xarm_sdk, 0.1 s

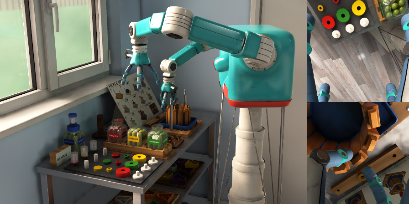R 369 -400 130, 0 0 -100, 94 -35 0, 23, tips 0 -18 123, 92 0 112, 0 18 123, -90 0 113. L 479 104 369, 0 0 -100, 0 -100 0, 126, tips 0 73 123, 73 0 123, 0 -73 123, -73 0 123. Base. Camera 346 1711 732, 5 -96 -27, -100 -5 -1
right.set_servo_cartesian([368.7, -399.9, 130.4, 179.9, -0.3, 69.7])
right.set_gripper_position(155)
right.move_thumb(0.0, -18.2, 122.7)
right.move_index(92.3, 0.0, 111.6)
right.move_middle(0.0, 18.2, 122.9)
right.move_ring(-90.4, 0.0, 113.5)
left.set_servo_cartesian([479.1, 104.3, 369.1, 180.0, 0.1, 0.0])
left.set_gripper_position(850)
left.move_thumb(0.0, 72.7, 123.1)
left.move_index(72.8, 0.0, 123.1)
left.move_middle(0.0, -72.8, 123.1)
left.move_ring(-72.8, 0.0, 123.1)
base.move(0.0, 0.0, 0.0)

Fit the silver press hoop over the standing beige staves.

right.set_servo_cartesian([367.8, -408.0, 146.0, 179.9, -0.3, 70.7])
right.set_gripper_position(157)
right.move_thumb(0.0, -17.9, 122.7)
right.move_index(95.5, 0.0, 108.7)
right.move_middle(0.0, 17.6, 122.8)
right.move_ring(-93.2, 0.0, 110.8)
left.set_servo_cartesian([479.2, 104.3, 369.1, 180.0, 0.0, 0.0])
